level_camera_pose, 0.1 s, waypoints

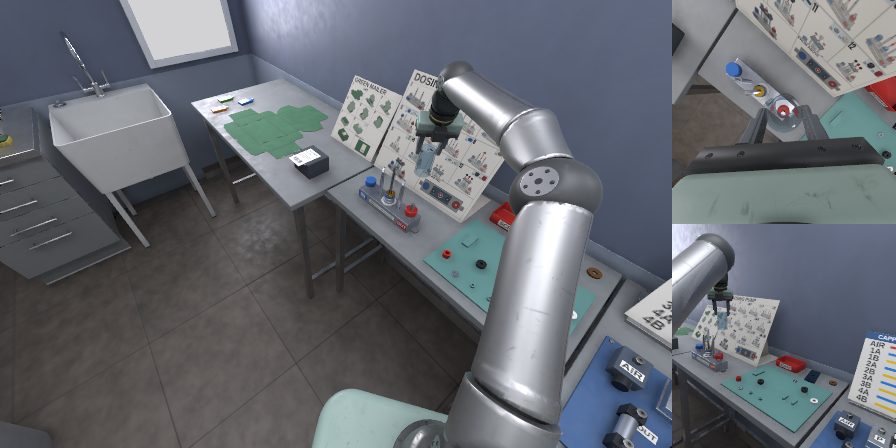R 274 445 702, 4 96 27, 99 0 -11, 49. Base. Camera 729, 0 74 67, 100 0 0
R568611425504596527599500489049 B500500500

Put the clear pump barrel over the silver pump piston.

R553607434502596527600500496044
